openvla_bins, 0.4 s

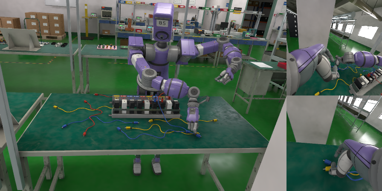R 304 206 1220, 16 93 32, -36 35 -86, 11, tips 18 29 106, 18 65 108, 6 44 74, -10 40 66. L 461 -86 1336, -80 58 12, -2 -23 97, 8, tips 18 -30 107, 18 -64 108, 6 -43 74, -10 -40 66. Base. Camera 692, 7 -91 -40

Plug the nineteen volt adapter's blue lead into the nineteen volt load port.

151 149 126 129 129 130 28 128 128 128 128 128 128 128 128 128 128 128 128 128 128 128 128 128 128 23 128 128 128 128 128 128 128 128 128 128 128 128 128 128 128
